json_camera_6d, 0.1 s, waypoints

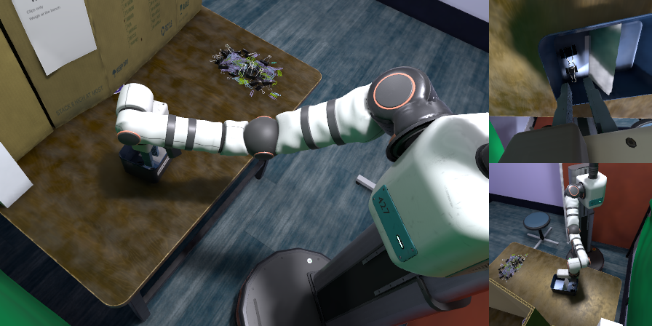R -241 -6 864, -9 55 83, 24 -80 55, 23. Camera 822, 14 -54 -83
{"arm": {"position": [-0.241, -0.006, 0.864], "rotation": [-0.966, -0.253, 0.059, 0.242, -0.799, 0.550], "gripper": 0.023}}

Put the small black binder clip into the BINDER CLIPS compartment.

{"arm": {"position": [-0.244, 0.020, 0.900], "rotation": [-0.964, -0.260, 0.061, 0.250, -0.800, 0.545], "gripper": 0.023}}
